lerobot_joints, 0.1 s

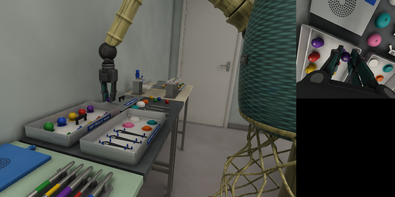R joints 130 0 4 102 -6 -28 100, 746 -186 96, -1 0 -100, -100 3 1, 25. Torso joints 704. Base. Camera 403 613 320, 17 -95 -25, -98 -18 4
{"j1.pos": 129.6, "j2.pos": -0.1, "j3.pos": 3.9, "j4.pos": 102.0, "j5.pos": -6.3, "j6.pos": -28.3, "j7.pos": 99.9, "grip.pos": 22, "t1.pos": 704.0, "forward.pos": 0.0, "left.pos": 0.0, "turn_left.pos": 0.0}

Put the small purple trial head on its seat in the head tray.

{"j1.pos": 128.1, "j2.pos": -1.3, "j3.pos": 4.5, "j4.pos": 100.6, "j5.pos": -5.6, "j6.pos": -28.0, "j7.pos": 100.5, "grip.pos": 21, "t1.pos": 704.2, "forward.pos": 0.0, "left.pos": 0.0, "turn_left.pos": 0.0}
